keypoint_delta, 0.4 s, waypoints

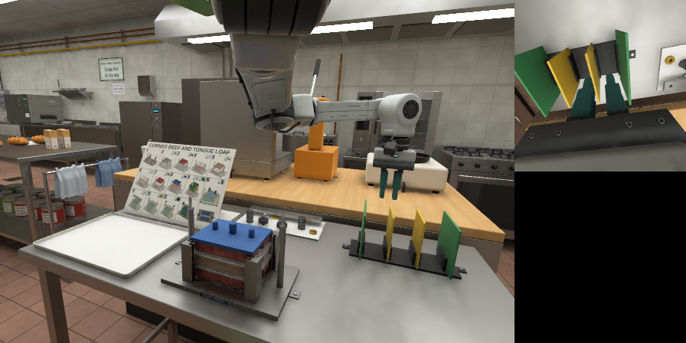R 363 209 689, 0 100 -1, -92 0 39, 20. Base. Camera 400, 1 22 98, 100 -3 0

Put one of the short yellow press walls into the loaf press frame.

R517546496501500501501500501 B500500500
